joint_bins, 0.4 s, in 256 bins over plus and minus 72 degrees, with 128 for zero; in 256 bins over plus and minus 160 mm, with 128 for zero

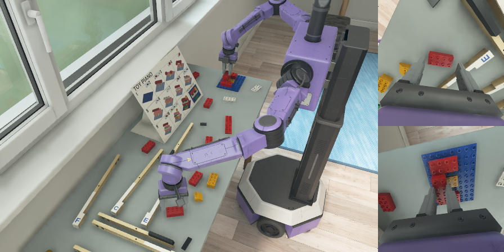R joints 102 47 64 111 -63 -85 -4, 459 -172 794, 0 0 -100, -100 -1 0, 24. L joints 121 92 45 58 -55 -92 -64, 346 745 784, 0 0 -100, 84 54 0, 71. Torso joints 658. Base. Camera 12 1337 1763, 31 -68 -66, -91 -41 -1

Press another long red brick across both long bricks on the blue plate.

126 128 127 127 126 130 127 1 128 127 128 128 128 128 128 193 128 128 128 128
